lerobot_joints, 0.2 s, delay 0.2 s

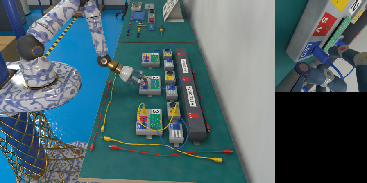R joints -55 57 -25 128 27 -46 22, 542 162 57, 82 -2 -57, 57 2 82, 33, tips 0 28 103, 20 11 147, -20 11 147. Torso joints 589. Base. Camera 582 -858 780, -6 79 -61, 100 6 -2
{"j1.pos": -55.4, "j2.pos": 57.3, "j3.pos": -24.8, "j4.pos": 127.9, "j5.pos": 26.9, "j6.pos": -45.5, "j7.pos": 22.1, "grip.pos": 23, "thumb_x.pos": 0.0, "thumb_y.pos": 28.1, "thumb_z.pos": 102.6, "index_x.pos": 20.0, "index_y.pos": 11.2, "index_z.pos": 146.5, "middle_x.pos": -19.9, "middle_y.pos": 11.4, "middle_z.pos": 146.5, "t1.pos": 589.5, "forward.pos": 0.0, "left.pos": 0.0, "turn_left.pos": 0.0}

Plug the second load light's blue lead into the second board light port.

{"j1.pos": -55.2, "j2.pos": 54.2, "j3.pos": -25.5, "j4.pos": 128.7, "j5.pos": 25.8, "j6.pos": -42.8, "j7.pos": 21.0, "grip.pos": 23, "thumb_x.pos": 0.0, "thumb_y.pos": 28.2, "thumb_z.pos": 102.5, "index_x.pos": 19.8, "index_y.pos": 11.2, "index_z.pos": 146.6, "middle_x.pos": -19.6, "middle_y.pos": 11.4, "middle_z.pos": 146.6, "t1.pos": 589.4, "forward.pos": 0.0, "left.pos": 0.2, "turn_left.pos": 0.0}
